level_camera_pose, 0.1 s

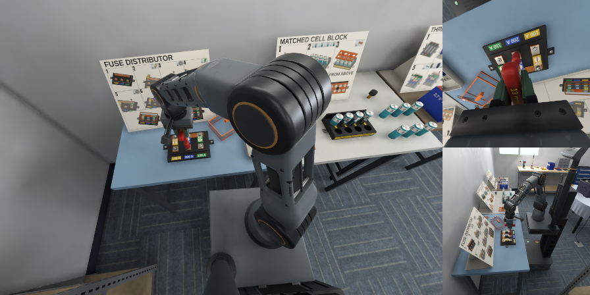R -142 505 359, 1 100 -1, -100 1 -1, 20. Base. Head -4 60. Camera 649, 0 87 50, 100 0 0
R464626340501600499400501499020 B500500500 E500500

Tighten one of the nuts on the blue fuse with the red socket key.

R465628340501600499400501499000 E501500
